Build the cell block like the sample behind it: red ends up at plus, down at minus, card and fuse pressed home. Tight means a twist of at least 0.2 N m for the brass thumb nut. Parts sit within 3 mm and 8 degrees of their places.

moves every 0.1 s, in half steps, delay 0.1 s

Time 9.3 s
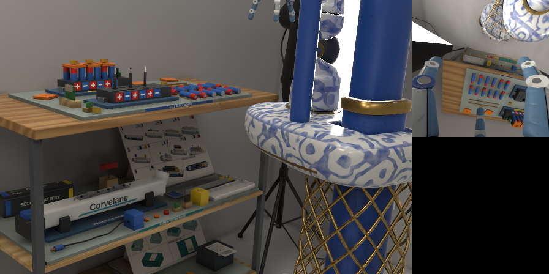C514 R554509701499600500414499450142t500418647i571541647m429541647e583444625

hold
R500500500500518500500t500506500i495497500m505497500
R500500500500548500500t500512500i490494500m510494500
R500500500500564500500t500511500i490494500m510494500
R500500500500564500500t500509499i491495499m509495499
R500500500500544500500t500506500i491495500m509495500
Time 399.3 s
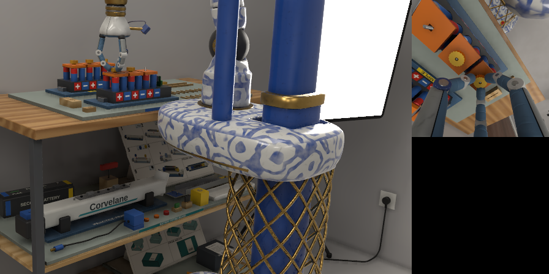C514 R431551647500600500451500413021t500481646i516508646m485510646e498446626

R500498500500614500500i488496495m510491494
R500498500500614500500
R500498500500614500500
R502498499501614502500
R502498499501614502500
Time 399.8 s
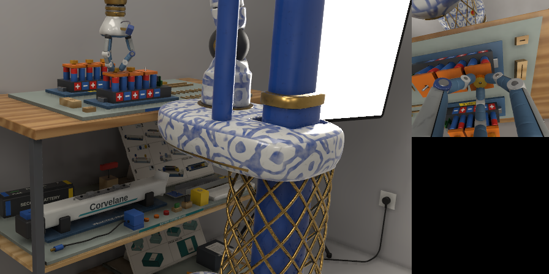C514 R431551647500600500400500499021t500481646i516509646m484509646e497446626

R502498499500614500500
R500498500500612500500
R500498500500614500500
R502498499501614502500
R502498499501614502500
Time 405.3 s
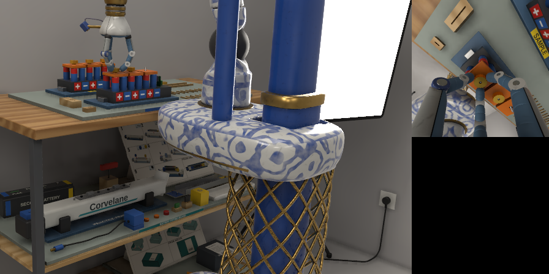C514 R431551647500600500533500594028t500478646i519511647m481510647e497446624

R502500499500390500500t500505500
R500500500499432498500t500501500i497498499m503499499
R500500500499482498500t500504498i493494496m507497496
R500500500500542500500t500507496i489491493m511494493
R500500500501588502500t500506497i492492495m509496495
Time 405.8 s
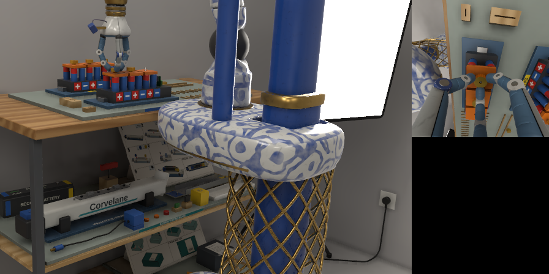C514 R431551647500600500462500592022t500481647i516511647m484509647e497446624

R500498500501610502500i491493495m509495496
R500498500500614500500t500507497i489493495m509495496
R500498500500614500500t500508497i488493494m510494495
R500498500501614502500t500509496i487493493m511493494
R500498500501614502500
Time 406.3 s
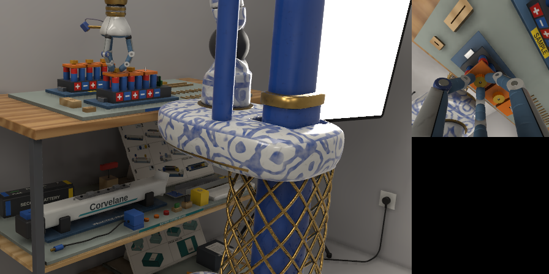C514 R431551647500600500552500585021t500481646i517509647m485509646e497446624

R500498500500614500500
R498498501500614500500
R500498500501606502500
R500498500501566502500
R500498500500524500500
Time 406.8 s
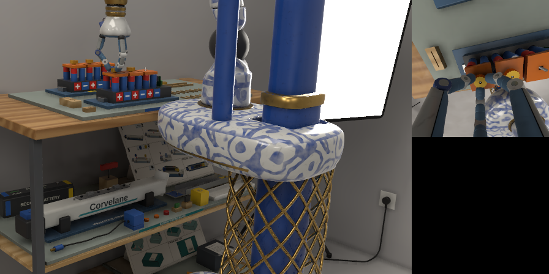C514 R431551647500600500600500499021t500481646i516509646m485509646e497446623

Rt500507497i490493495m509495496
Rt500506498i492494496m507496497
R501498502500492500500t500504498i494495497m505497497
R501498502500452500500t500502499i498498499m502499499
R499498503500410500500t500500499i500501500m500501500
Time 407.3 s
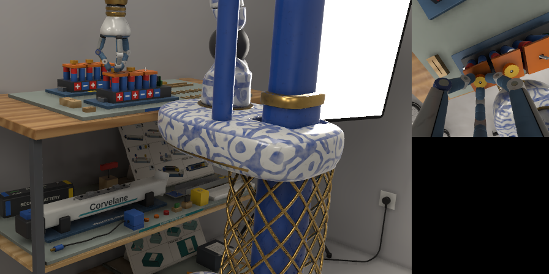C514 R431551647500600500600500491021t500481646i516509647m484508646e497446623

R498498501500388500500t500499500i501500500m500501500
R500498500500384500500t500498500i502500500m500501500
R500500500500380500500t500497500i503501499m499501499
R500500500499382498500i503501499m498502499
R500500500499384498500
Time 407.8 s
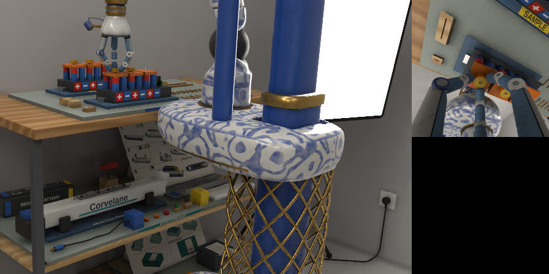C514 R431551647499600500564500577026t500478646i518511647m482510647e497446624

R500500500500382500500t500502500i498499500m503499500
R500500500500382500500t500503501
R500500500500390500500t500503501i497498501
R500500500500430500500t500504500i497498500m500501500
R500500500500482500500t500502500i498499500m501500500
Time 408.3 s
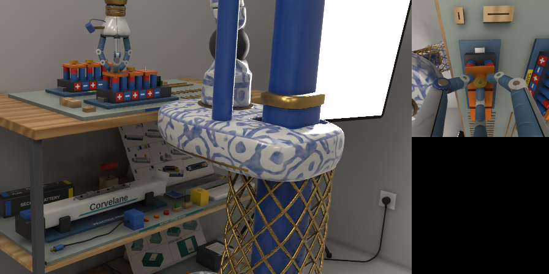C514 R431551647500600500473500596025t500479647i518510646m483510647e497446625

R500500500500542500500t500504498i496498498m506497498
R501500502500590500500t500507497i492495496m510494495
R501498502500610500500t500509496i489494494m512492494
R500498500500614500500t500509496i488495494m512492494
R500498500501614502500m511492494
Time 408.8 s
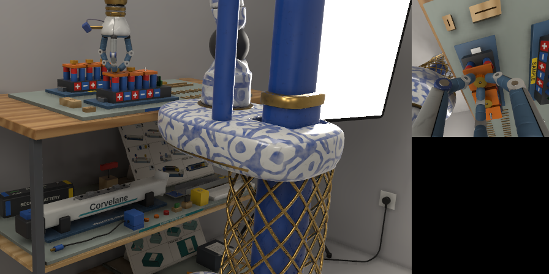C514 R431551647500600500506500600021t500481647i516508646m484510646e497446624

R500498500501614502500
R500498500500614500500m511491494
R500498500500614500500
R500498500501614502500
R500498500501606502500
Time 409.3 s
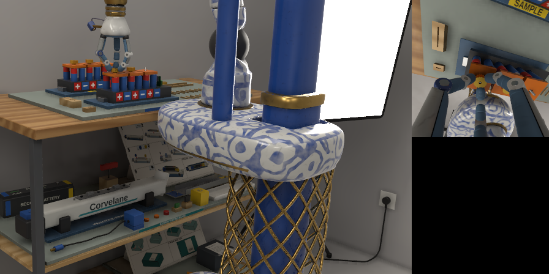C514 R431551647500600500584500554021t500481646i516508646m484510646e497446624

R500498500500568500500
Ri488498495m510490494
hold
hold
Rt500505498i493499497m505495497
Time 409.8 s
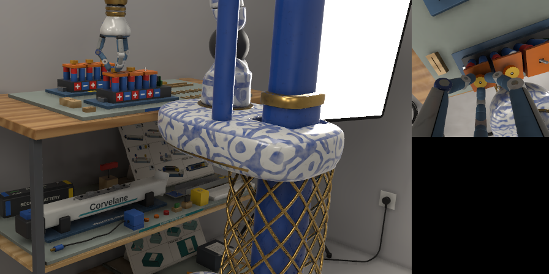C514 R431551647500600500600500496021t500481646i517508646m485510646e497446623

Rt500499500i500499500m501500500
Ri501500500m499500500
Rt500498500i501501500m499500500
Rt500498500i501502500m498500500
Rt500497500i502502500m498501500
Rm497501500
hold
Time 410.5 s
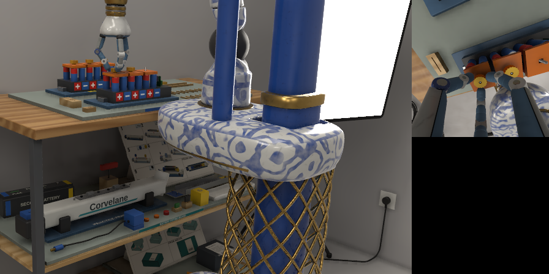C514 R431551647500600500600500496027t500478647i519509646m483512647e497446623

Rt500499500i501502500m498500500
Rm498500500
R500484500t500499500
R501454502i500501500
R507450523500484500500t500497500i503502500m497501500
R519474559500458500500t500497500i503502500
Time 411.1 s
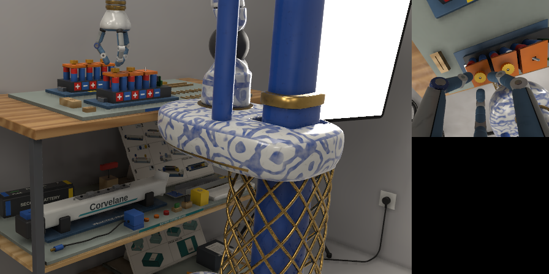C514 R431545647499600500600501497033t500475647i521512646m479512647e499445623

R527502588499438498500
R530514598499430498500
R530518598500430500500
R529518596500430500500
R529518596502428499500
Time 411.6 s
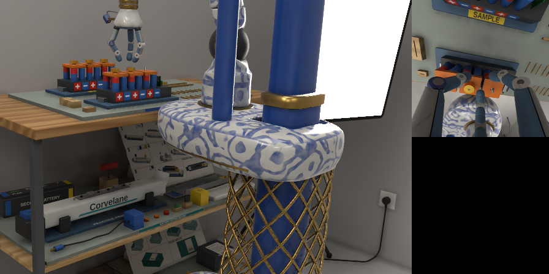C514 R437546668500600499588500547038t500473647i524513646m477513647e497446628

R531520595502428499500e471512533
R531520595500428500500
R529518596500430500500
R530518598503430501500
R529518596503428501500
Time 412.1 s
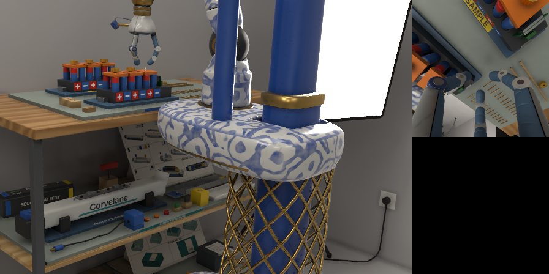C514 R445551694500600499542501591038t500473647i524513646m477513647e490450638

R529518596502428499500
R530518598500430500500
R529518596500430500500
R531518595502428499500
R529518596502428499500
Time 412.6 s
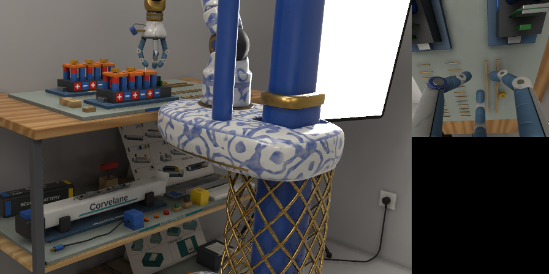C514 R453556723500600499472501596038t500473647i524513646m477513647e487457655

R529518596501430502500
R529520596501430502500
R531518595502430499500
R523522577502442499500
R514532550502464499500
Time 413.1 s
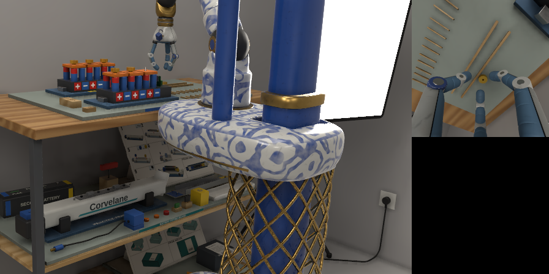C514 R461561746500600499423500564038t500473647i524513646m477513647e489471675

R506528523503482501500
R502514508
hold
hold
hold
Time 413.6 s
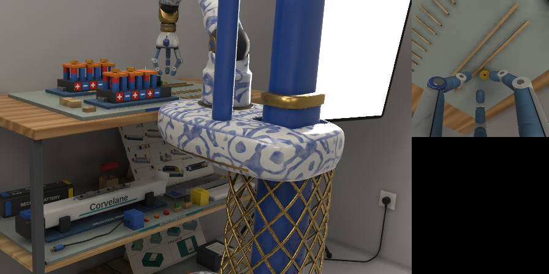C514 R463566753500600500413500550038t500473647i524513646m477513647e490476681

hold
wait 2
R499518498
R497536499
R497542499
R500534500
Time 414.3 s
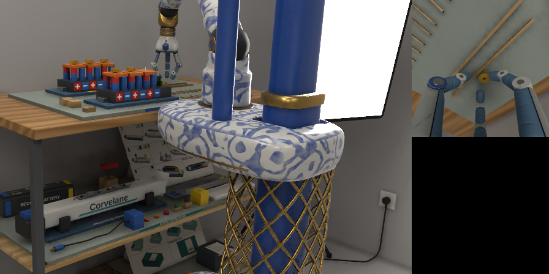C514 R462571753500600500413500550038t500473647i524513646m477513647e490477681

R500524500
R500514500t500503500i498499500m503499500
R500506500t500509500i493496500m505497500
R500502500t500505500i491495500
Rt500505500i496498500m505497500
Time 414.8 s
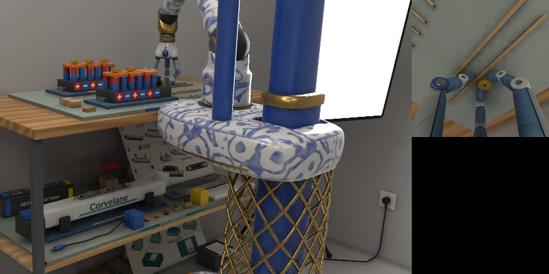C514 R462576752500600500413500550030t500478647i520511647m480512647e489480683

Rt500501499m502499499
Rt500504498i495498497m506497497
Rt500504498i493497497m507497497
hold
hold
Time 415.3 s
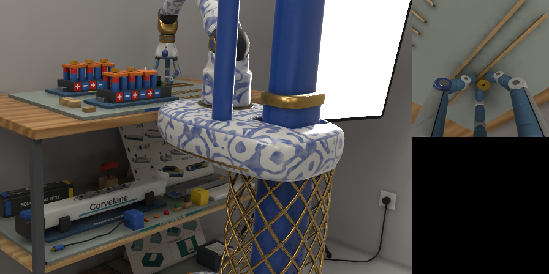C514 R462576753500600500413500550024t500482645i519509646m481509646e489480683

Ri494499498
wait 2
R501478496499496498500t500501500
R498456488499488498500
R495452466500468500500
R492464442498446501500
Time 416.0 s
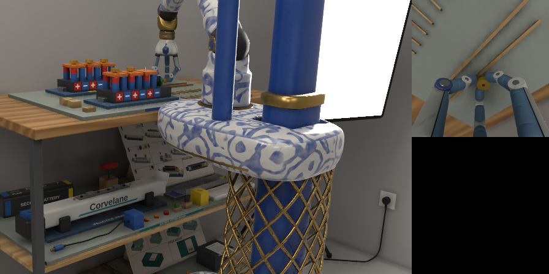C514 R462571751500600500411500546022t500484645i518508646m481509646e489477681

R490470430498434501500
R489472428498430501500
R489474428497430499500
R487474428499430498500
R489474428498430501500
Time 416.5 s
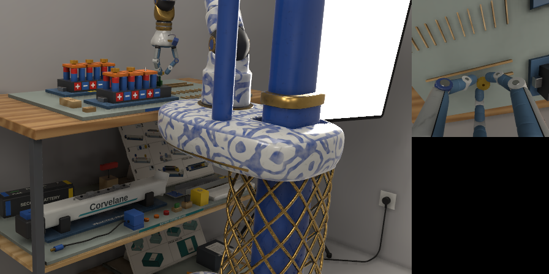C514 R460564736500600500400500497022t500484645i518508646m481509646e494464670

R489474428498432501500
R489474428498432501500
R489474428497430499500
R490474430497430499500
R488474430498432501500
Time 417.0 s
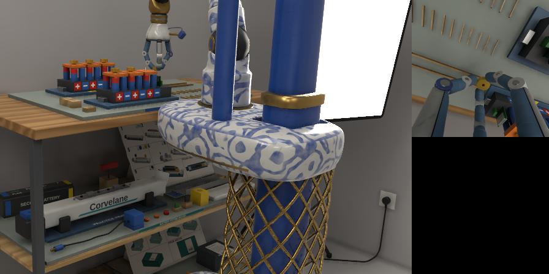C514 R457556714500600500427500432022t500484645i518508646m481509646e500454657

R489474428498432501500
R489474428499430498500
R487474428499430498500
R487476428498432501500
R490476430498432501500
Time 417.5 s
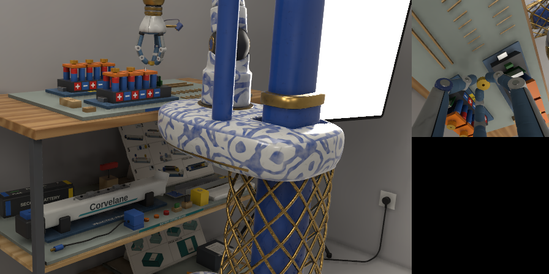C514 R454549695500600501482501402022t500484645i518508646m481509646e504448643

R490474430497430499500
R489474428497430499500
R490476430498432501500
R492478442498444501500
R493484458497458499500
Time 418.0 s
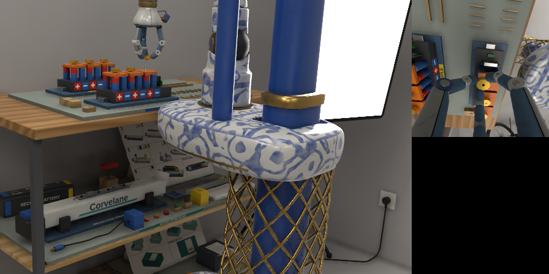C514 R451543676500600501545501410022t500484645i518508646m481509646e507445628

R495492478497478499500
hold
hold
R501500502500500500500
hold
hold
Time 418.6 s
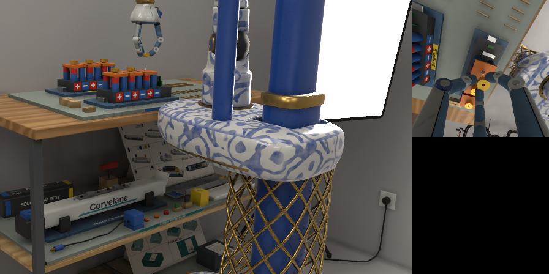C514 R450541670500600500561500421022t500484645i518508646m481509646e508444624

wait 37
R500512500
R502524499501500502500
R502530499
R502528499
R499518498498500501500
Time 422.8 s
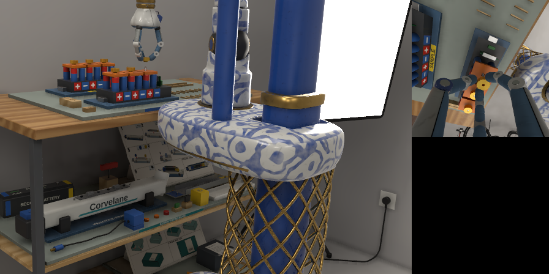C514 R450545670500600500561500421022t500484645i518508646m481509646e507444626

R499510496
R498506494
R499506496
R500512500
R501516502
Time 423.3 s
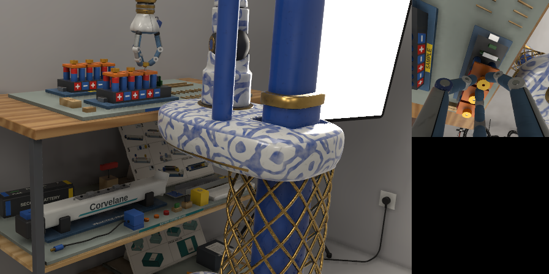C514 R450548670499600499561500421022t500484645i519508646m481509646e506445628

R498512501
hold
hold
R500500500m505499498
hold
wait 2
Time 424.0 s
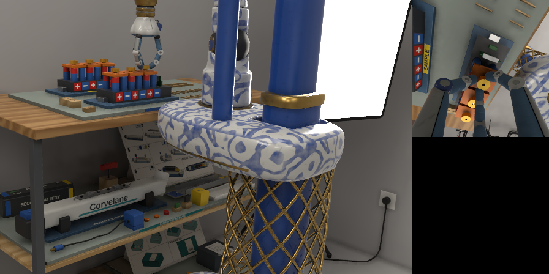C514 R450551670499600499561500421022t500484645i520508646m482508646e506445629

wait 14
Rt500497500i496501498m502501499
Rt500493501i500503499m498503500
Rt500491502i502505501m496504501
Ri502505501m496504501
Rt500496501i502504501
Ri501501500
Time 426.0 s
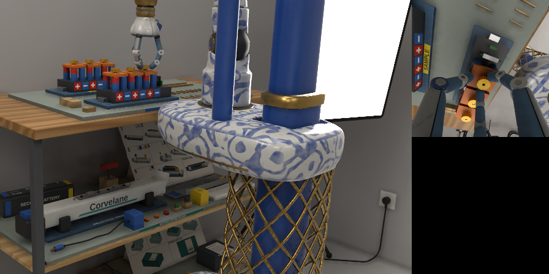C514 R450551670499600499561500421031t500477646i521511647m480511646e506445629

R504498494502500499500
R507498489
R506498492
R503500497
hold
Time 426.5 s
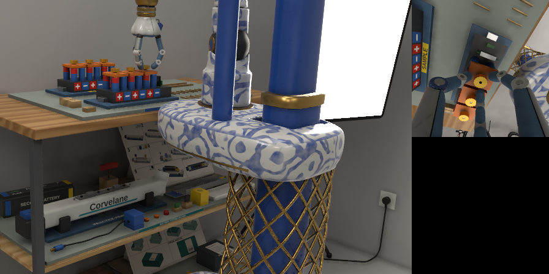C514 R451551668500600500561500421036t500474647i522513647m478513647e507444627

hold
Rt500504500i497498500m503498500
Rt500506500i495497500m505498500
Rt500506500m505498500
Rt500506500i495497500m505497500
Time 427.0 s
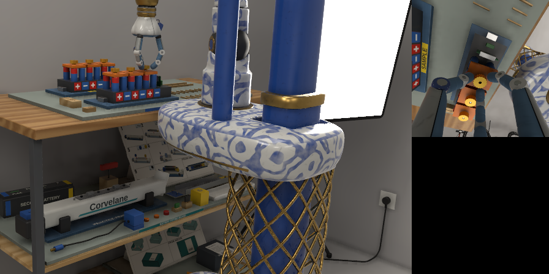C514 R451551668500600500561500421028t500478647i519511647m481511647e507444627

Rt500501500i495497500m505497500
Rt500503498i496498498m503498498
Rt500507496i493495495m506497496
Rt500511495i489493493m509495494
Rt500510496m508495496
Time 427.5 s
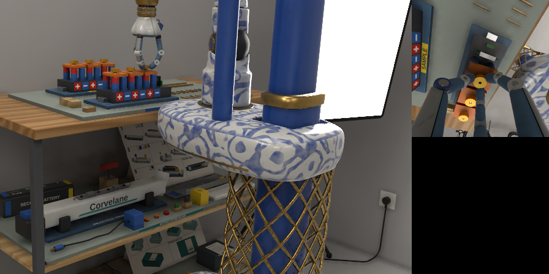C514 R451551668500600500561500421022t500480647i517510647m484509646e507444627

Rt500507497i492495496m505497497
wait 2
R500498500500548500500
R498498501500598500500
R498498501500618500500
R500498500500620500500t500509497i490494495m507495497
R500498500500620500500t500510496i489493494m508494496
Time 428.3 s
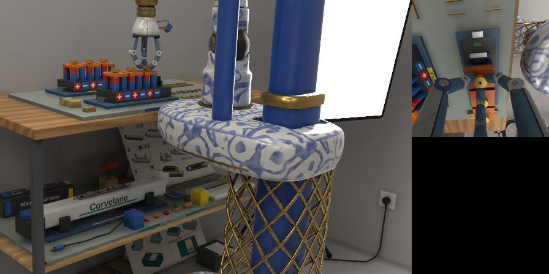C514 R451551668500600500509500400022t500481646i517510646m485509645e506444627

R500498500500620500500i488493494
R501498502500620500500
R501498502500622500500
R502498499500620500500
R502498499501620502500
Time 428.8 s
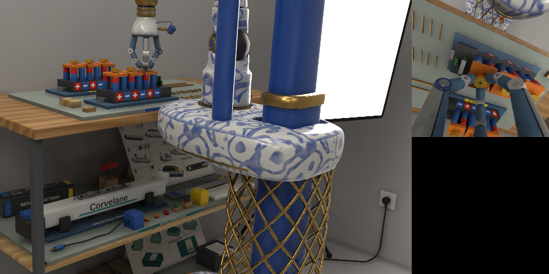C514 R451551669500600500415500447021t500481647i516510646m485509645e506445627

R502498499501620502500
R502498499500622500500
R500498500500620500500
R502498499500620500500
R502498499500620500500
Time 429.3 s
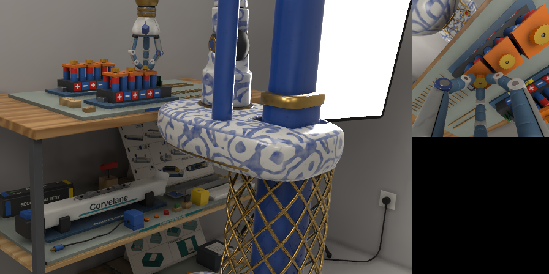C514 R451551669500600500415500553021t500481646i516510646m485509645e506444627

R502498499500620500500
R502498499501620502500
R501498497503620501500
R501498497500620500500
R499498498500620500500i489491494
